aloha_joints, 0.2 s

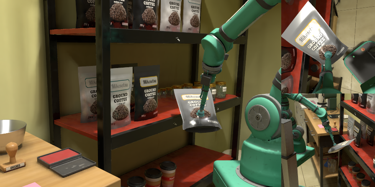R joints 64 -28 15 138 -27 38 62, 173 -340 73, 3 -43 -90, -84 48 -26, 0. Torso joints 509. Camera 447 723 351, -3 -98 -18, -100 3 1
[1.111, -0.493, 0.268, 2.410, -0.476, 0.658, 1.089, 0.00, 0.509]

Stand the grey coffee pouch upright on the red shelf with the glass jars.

[1.235, -0.465, 0.247, 2.388, -0.342, 0.592, 0.810, 0.00, 0.509]
